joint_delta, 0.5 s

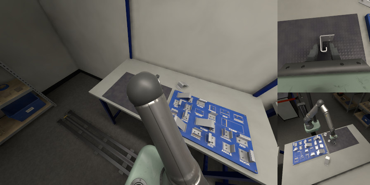R joints -70 42 -38 108 -9 9 55, 551 325 41, 60 0 -80, -1 -100 0, 34. Torso joints 506. Base. Camera 1 187 660, 56 30 -77, 47 -88 0

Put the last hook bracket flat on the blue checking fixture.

R500500500500500500500473 B500500500
